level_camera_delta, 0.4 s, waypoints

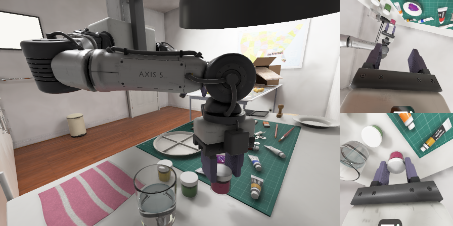R 91 190 260, 0 100 0, 97 0 25, 40. L 98 82 607, 0 47 -88, 97 22 12, 65. Base. Camera 1042, -1 27 96, 100 5 0

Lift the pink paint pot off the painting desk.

R500477595501518500490 L470516478477514492500 B499500500
